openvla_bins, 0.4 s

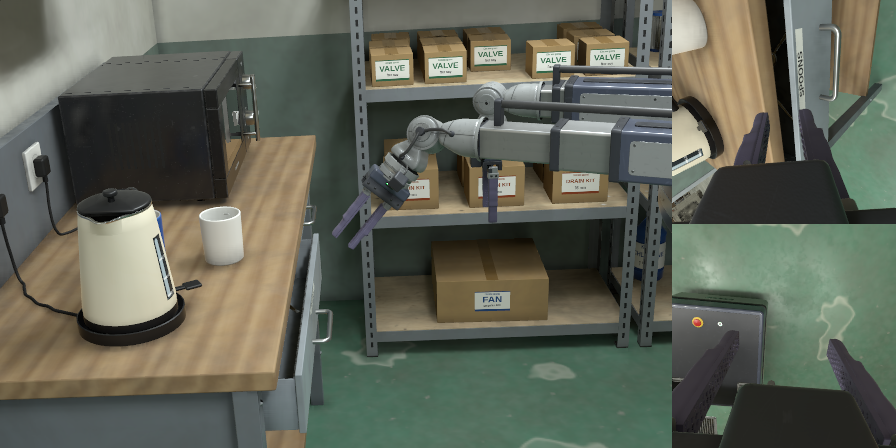R 327 -32 1877, 6 93 37, 3 -37 93, 80. L 19 23 1626, -61 76 22, 79 57 20, 26. Camera 830, -6 -93 -37

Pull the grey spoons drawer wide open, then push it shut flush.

130 157 140 128 128 128 255 130 157 140 128 128 128 83
